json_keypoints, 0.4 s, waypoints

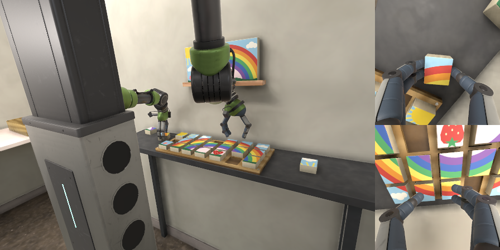R 474 -111 86, 7 2 -100, 0 100 2, 54, tips 0 -36 145, 12 35 147, -12 35 146. L 479 319 27, -4 9 -99, 91 41 0, 47, tips 0 33 146, 12 -31 148, -12 -31 147. Base. Camera -329 -454 408, 77 57 -29, 57 -82 -10
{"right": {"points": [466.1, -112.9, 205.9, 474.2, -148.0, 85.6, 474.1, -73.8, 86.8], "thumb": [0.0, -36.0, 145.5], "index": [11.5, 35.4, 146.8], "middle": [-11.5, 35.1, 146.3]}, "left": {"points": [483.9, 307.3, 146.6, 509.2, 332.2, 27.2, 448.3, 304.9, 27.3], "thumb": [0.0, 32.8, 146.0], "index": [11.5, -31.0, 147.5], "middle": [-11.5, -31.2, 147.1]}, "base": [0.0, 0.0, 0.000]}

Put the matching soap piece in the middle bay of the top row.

{"right": {"points": [465.8, -116.1, 206.3, 473.8, -151.0, 86.0, 473.7, -77.2, 87.2], "thumb": [0.0, -35.6, 145.5], "index": [11.5, 34.5, 146.0], "middle": [-11.5, 34.7, 146.3]}, "left": {"points": [483.6, 307.6, 154.4, 501.3, 329.2, 35.1, 455.5, 308.7, 35.1], "thumb": [0.0, 18.1, 142.4], "index": [11.5, -19.9, 144.9], "middle": [-11.5, -20.7, 144.6]}, "base": [0.1, 0.0, 0.000]}
